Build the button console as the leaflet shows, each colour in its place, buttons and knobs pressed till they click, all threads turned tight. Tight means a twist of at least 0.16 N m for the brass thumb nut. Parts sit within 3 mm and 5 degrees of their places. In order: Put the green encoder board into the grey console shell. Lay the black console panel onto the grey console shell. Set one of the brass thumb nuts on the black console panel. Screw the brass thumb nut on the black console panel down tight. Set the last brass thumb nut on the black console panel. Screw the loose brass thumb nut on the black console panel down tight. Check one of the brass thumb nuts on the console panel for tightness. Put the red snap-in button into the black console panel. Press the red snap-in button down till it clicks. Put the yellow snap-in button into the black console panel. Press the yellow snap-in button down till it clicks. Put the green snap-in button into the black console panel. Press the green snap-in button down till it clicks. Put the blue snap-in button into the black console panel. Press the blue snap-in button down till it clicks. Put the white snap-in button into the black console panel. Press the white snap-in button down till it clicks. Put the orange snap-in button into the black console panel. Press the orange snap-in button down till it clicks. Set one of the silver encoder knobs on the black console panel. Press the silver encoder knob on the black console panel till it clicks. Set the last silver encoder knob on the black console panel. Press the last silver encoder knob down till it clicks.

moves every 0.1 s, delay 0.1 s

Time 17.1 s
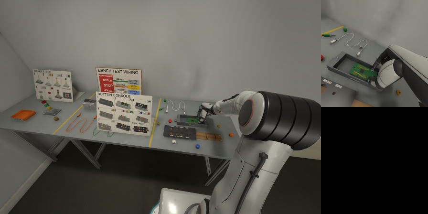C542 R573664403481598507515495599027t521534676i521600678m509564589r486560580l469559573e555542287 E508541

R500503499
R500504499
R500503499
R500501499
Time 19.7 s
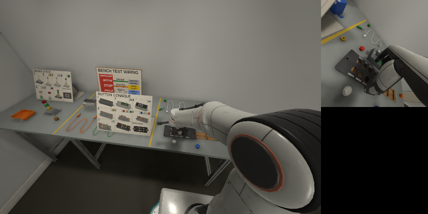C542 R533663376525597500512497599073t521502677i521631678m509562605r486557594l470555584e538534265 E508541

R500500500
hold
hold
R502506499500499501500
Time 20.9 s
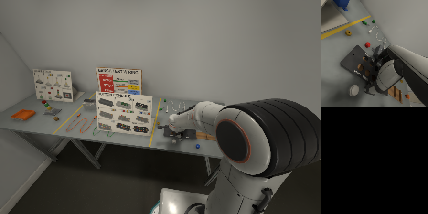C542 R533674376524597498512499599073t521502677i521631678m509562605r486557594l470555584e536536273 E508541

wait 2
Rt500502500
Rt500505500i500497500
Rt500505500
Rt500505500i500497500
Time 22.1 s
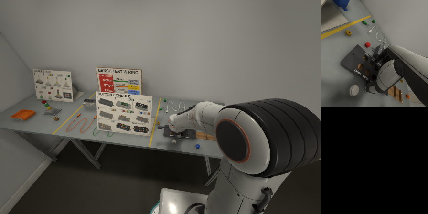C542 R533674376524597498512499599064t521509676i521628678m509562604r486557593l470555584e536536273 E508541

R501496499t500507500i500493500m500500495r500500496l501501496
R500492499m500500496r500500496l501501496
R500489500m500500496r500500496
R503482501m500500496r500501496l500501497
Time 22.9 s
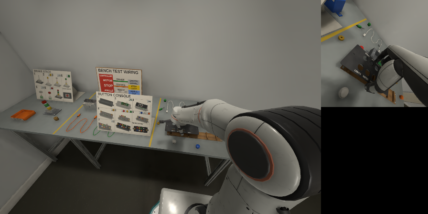C542 R536662380524597499512499599063t521510676i521626678m509562593r486558583l470558575e538535268 E508541

R523487523r499502499
R524492524500500500500
R525496524
R526499524
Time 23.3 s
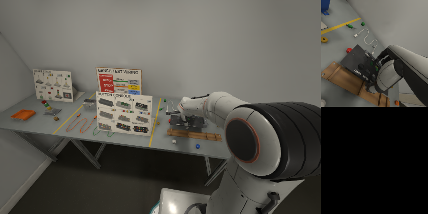C542 R546658390523597497512500599064t521510676i521626678m509563592r486559582l469558574e539536272 E508541

R525501524
R523503522
R520506519
R515508514
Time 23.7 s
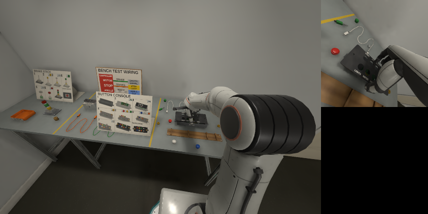C542 R556659401523597497512500599064t521510676i521626678m509563592r486560582l469558574e541538281 E508541

R510508509
R504505504
R501501500
hold
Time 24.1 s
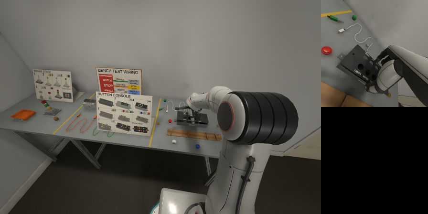C542 R559663405523597498512500599064t521510676i521626678m509563592r486560582l469558574e543541287 E508541

hold
hold
R501501498501499501500
R502502497
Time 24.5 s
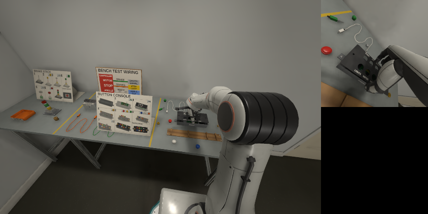C542 R560663405523597498512499599064t521510676i521626678m509563592r486560582l469558574e543541286 E508541

R502503497501500501500
R501503498
R501504498
R501504499
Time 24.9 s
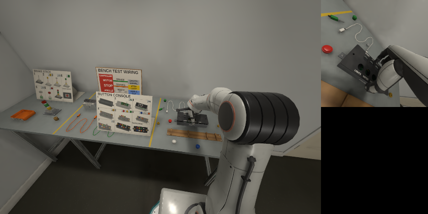C542 R560665404522598499511498599064t521510676i521626678m509563592r486560582l469558574e543541287 E508541

R500504499
R500504499
R500503499
R500504499
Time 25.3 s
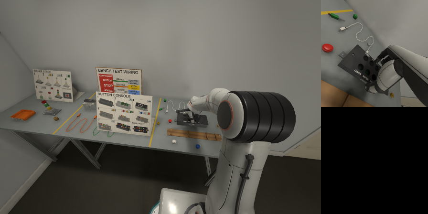C542 R560667404522598499511498599064t521510676i521626678m509563592r486560582l469558574e543541288 E508541

R500504499
R500504498
R501502499
hold
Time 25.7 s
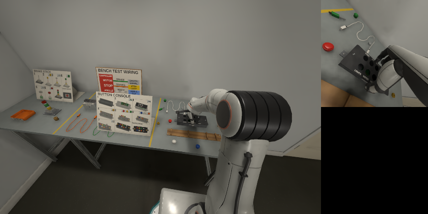C542 R560669404522598499511498599064t521510676i521626678m509563592r486560582l469558574e543542289 E508541

hold
Ri501494501r500501499
Rt500503500i501497500
R500499499t500499500i499500500r500499500
R500498499i500501500r500499500
Rt500498500i500502500
R500495499t500498500i500502500
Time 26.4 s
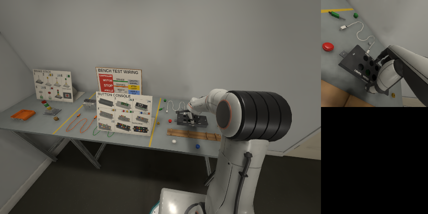C542 R560669404522598499511498599066t521509676i521628678m509563592r486559582l469558574e543542289 E508541

R500492499t500497500i500503500
R501488498t500492500i500506500m500499506r500499503l500499502
R501487498i500503500m500500508l501496504
R500490499m500500509r500499508l501498507
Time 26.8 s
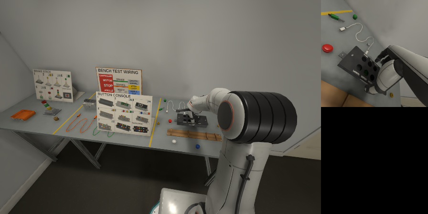C542 R560665404522598499511498599074t521503676i521633678m509562595r486558583l469558575e543541287 E508541

Rm500499507r500499507l501499506
Rm500499505r500499506l500500505
Rm500499503r500500503
R500498499t500504500i500497500m500500502r500500503l500500503
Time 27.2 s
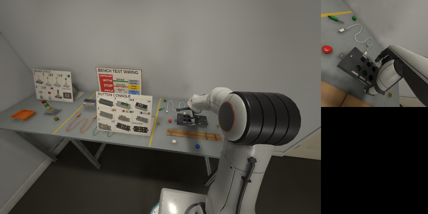C542 R560664404522598499511498599076t521500676i521633678m509562604r486557592l469555583e543541286 E508541

R494489498503498500500t500510500i500491500
R486481497507495499500t500513500i500488500l501500501
R479484495507493499500t500513500i500488500
R475492496506492500500t500512500i500488500
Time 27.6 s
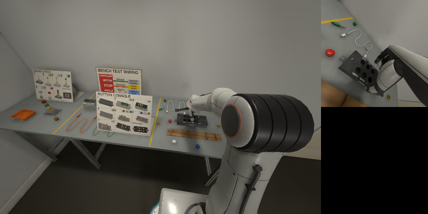C542 R556659404523597507506492599060t521511676i521622678m509562605r486557594l470555585e542539282 E508541

R475497497506491500500t500511500i500488500
R467499496504488502500t500510500i500488500
R457502496501485505500t500509500i500488500
R452505497500483506500t500509500i500488500
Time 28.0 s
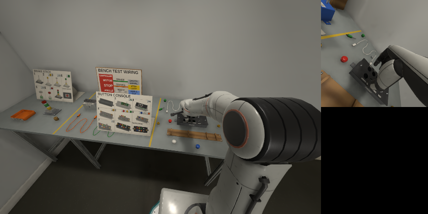C542 R542657403519597517490485598039t521524676i521607678m509562605r486557594l470555585e541537277 E508541

R451508497499483507500t500509500i500494500
R452510497498483507500t500509500i500495500
R452511498497483507500t501500500i500496500r500500499
R452512498495483507500t500499500i500499500r499500500
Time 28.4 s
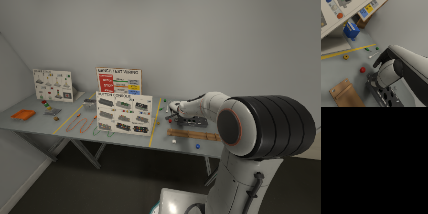C542 R520661402506598518467485593024t521535676i521598678m509562605r486557594l470555585e539538279 E508541

R454511499494483506500t500503500i500498500r499500500
R459509500493485503500t500504499i500496499m500500499r500500499l500500499
R463509501492487501500t500501500i500499500m499500500r501500500
R470507501493490500500t500499500i500499500l501500500
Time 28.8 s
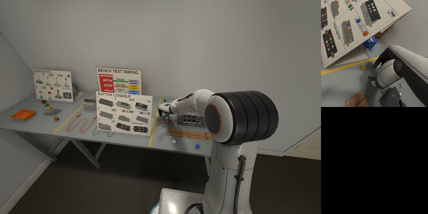C542 R500667400499600508446492584020t521537676i522595678m509561605r486557593l470555584e536541288 E508541

R477505500495492499500t500503500i500497500m500500499r500500499l501500499
R487502500497495500500t500502500i500499500m500500501r500500501l500500501
Rt500502500i500497499m500501500r499500500l500501500
Ri500501500m500501501r500500501l500500501
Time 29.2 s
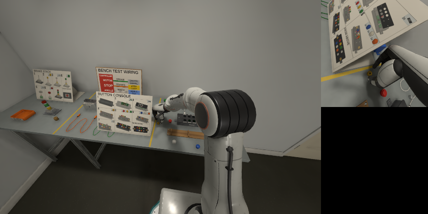C542 R491670400500600500437500578019t522538676i522594678m509561605r486557593l470555584e533545294 E508541

R501498499
Ri499502500m500500501
hold
R501501499
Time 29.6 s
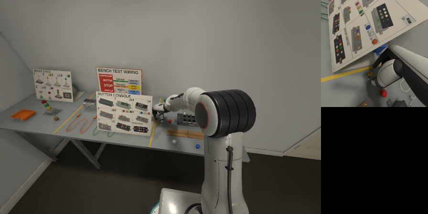C542 R491670400499600501438499578020t521538676i522595678m509562605r486557594l470555585e533545294 E508541

R501507499
R501513498
R501514498
R501511499
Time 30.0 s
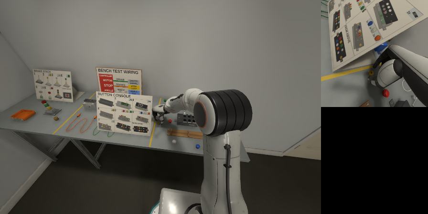C542 R491674400499600500438499578020t521538676i521595678m509562606r486557594l470555585e533546296 E508541

hold
hold
Ri500500501
Rt499500501m499500500
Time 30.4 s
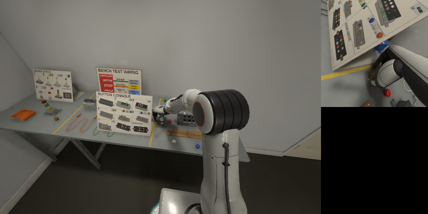C542 R491675400499600500438499578019t522538676i521595678m509562606r486557594l470555585e532547297 E508541

R500502499501500500500t499502501i500497500m499500500
R500500499t499504500i500494500m501500500
R500498499t499505500m501500500
Rt500506500i500494500
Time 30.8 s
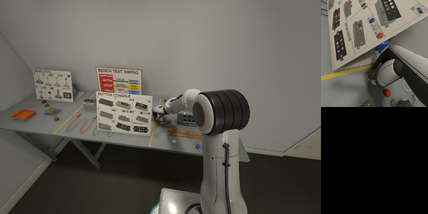C542 R491675400500600501438499578016t521539677i522592678m509562605r486557594l470555585e532547297 E508541

Rt500505500i500494500
Rt500505500i500494500
Rt500505500i501494500
Rt500503499i501496499
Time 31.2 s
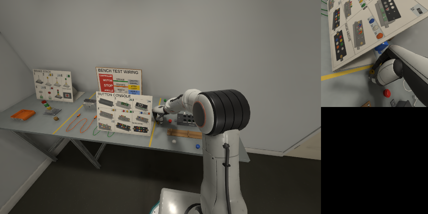C542 R491675400499600501438499578008t521545677i522586679m509562605r486557594l470555585e532547297 E508541

Rt500507498i501493498m500500497r500501497l500501498
Rt501510496i501490496m500499495r500500496l501501496
Rt501511497r500500496
Rt502512497i502489497m500500495r500500496l501501496
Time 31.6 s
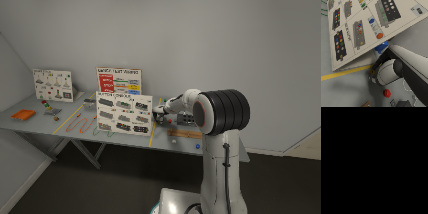C542 R491675400499600501438499578006t521545676i522584678m509561602r486557591l470556582e532547297 E508541

Rm500500495r500500496l501501496
R502498498r500500496
Rt501511497m500500496r499501496l500501497
Rm500500496r499501496l500501497
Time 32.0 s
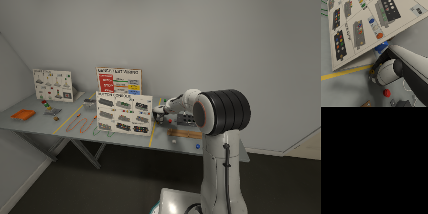C542 R491675400499600501438499578006t521546677i523585679m509561597r486557586l470557578e533546296 E508541

hold
Rm500500496r500501496l500501497
hold
R505494499503502501500m500501497r500502498l500501498
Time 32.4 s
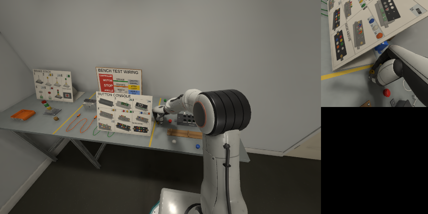C542 R491675400499600501438499578006t521546677i523584679m510562592r486558581l469559574e533546296 E508541

R511488499505505503500
R515485499506508503500m500502498r499502499
R517488500507510503500
R519490501507511502500
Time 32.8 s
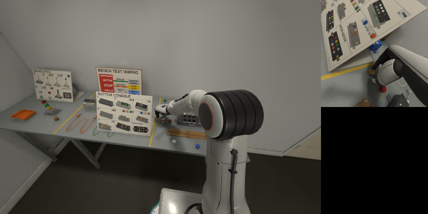C542 R496670401496600509445490583007t521546677i523585679m510564589r486560580l469559573e534544292 E508541

R523490502505512500500
R526488503504515499500
R529488503502517498500
R532488504500517497500
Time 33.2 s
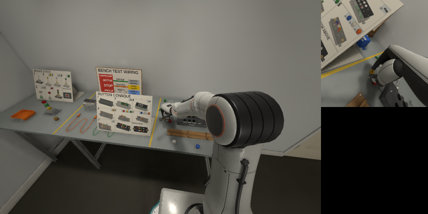C542 R506665403498599517464484592007t521546677i523584679m510564589r485560580l469560573e536541286 E508541

R532488504499517497500
R532488505499518498500
R530489506499517498500
R526491506498514499500
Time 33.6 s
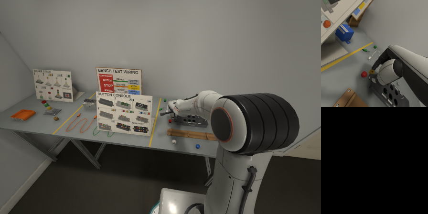C542 R520661405505599515489486598007t521546677i523584679m510564589r485560580l469560573e537539282 E508541

R523492505497512500500t502511497r500501499
R520494504496510501500
R517495504495508502500
R515497503494506504500
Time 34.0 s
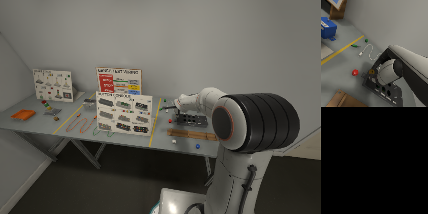C542 R530659407505599508506491599007t522546677i523585679m510564589r486561579l469560572e538539282 E508541

R513499502495504505500
R510500501497503503500
hold
R501498500500500500500
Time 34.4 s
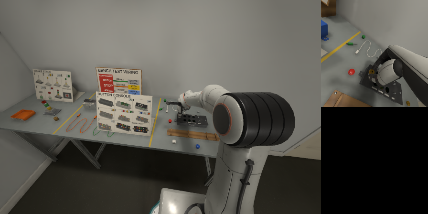C542 R534659408500600502512498599007t522546677i523585679m510564589r486561579l469560572e540540285 E508541

hold
hold
hold
R501505498500501500500
R502510497
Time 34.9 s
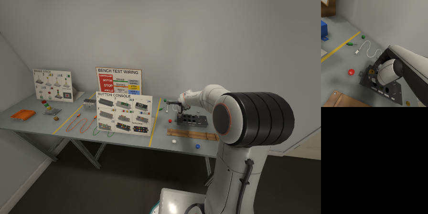C542 R534659408500600501512498599007t522546677i523585679m510564589r486561579l469560572e540540285 E508541

R501510498
R501506499
R501503499
R501501498500501500500
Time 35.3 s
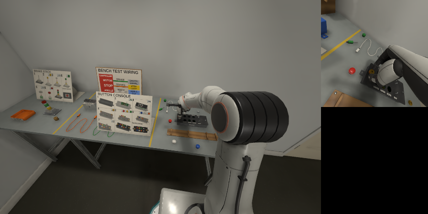C542 R534663408500600501513499599007t522546676i523584679m510564589r486561579l469560572e540541287 E508541

R500502498499507500500
R500501498499513500500
R500501498500516500500
R501501498500517500500
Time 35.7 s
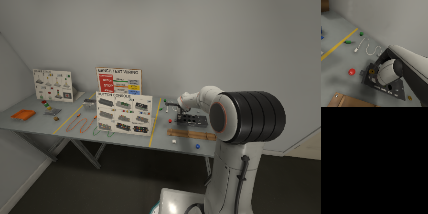C542 R534663408500600501523499597007t521546676i523585679m510564589r486561579l469560572e539541288 E508541

R501501498500517500500
R501501499500518500500t503511498i501488496
R500501499500518499500
R500501498500517499500
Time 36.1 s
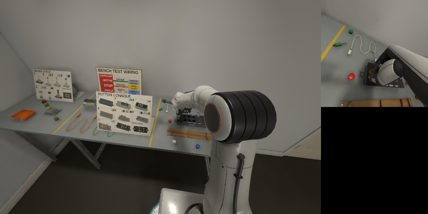C542 R535663408499600501547499588007t522546677i522584679m510564589r486561579l469560572e536542289 E508541

R500501498499517500500
R501501498499517500500
R500501498500517499500
R500501498500517499500
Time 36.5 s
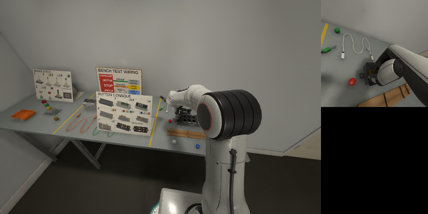C542 R535663407500600501568499573007t522545677i522584678m510564589r486561579l469560572e533544292 E508541

R500501499499518500500
R500501499499517500500
R500501498500517500500
R501501498500517500500
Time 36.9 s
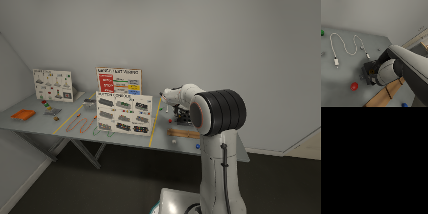C542 R534663407500600501585499553007t522545677i522584678m510564589r486561579l469560572e530547297 E508541

R501498498499511500500
R501496499
R501496499
hold
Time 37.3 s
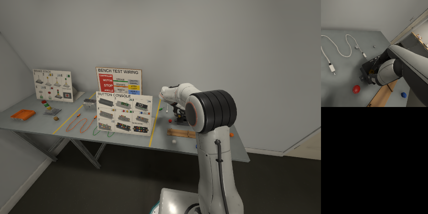C542 R535663407500600500592500538008t523545677i522584678m510564589r486561579l469560572e529550300 E508541

hold
Rt501510497i502490497m500500501r500500501
Rt500501499i500500499m500500502r500499502l500499502
Rt500495500i500505500m500499503r500499503l500499503
Rt496496500i503504500m500499504r500499503
Rt490499500i509501500m500500504r500500503l501500503
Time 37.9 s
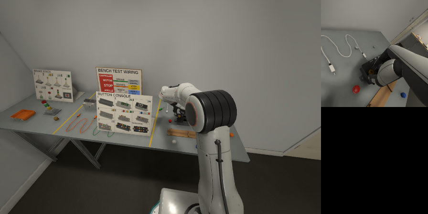C542 R535662407500600500592499538011t522542677i523586678m510563591r486560582l468559575e529550300 E508541

Rt485504500i514496500m500500503
Rt486508500i514493500m500500502r500500502
Rt493509500i507492500m500500502l501499501
Rt501510500i499491499r500499502l501499501
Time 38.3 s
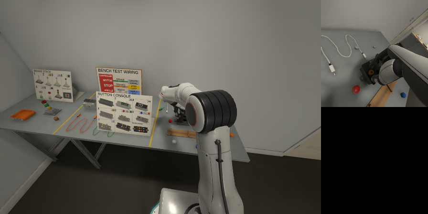C542 R535662407500600500592499538005t506546677i539582678m510563595r486560585l469559577e529549300 E508541

Rt507511499i494489497l500500501
Rt509510499i494489497m500500501l500500501
Rt509505499i496492497r500500501
Rt510504499i496492497m500500501l501500501
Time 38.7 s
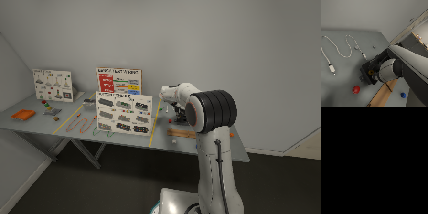C542 R535662407500600500592499538000t508553677i536578679m510563597r486559587l469558578e529550300 E508541

Rt510504499i495493497
Rt510505498i493492496m500500501
Rt511506498i493492496
Rt512507497i494491496
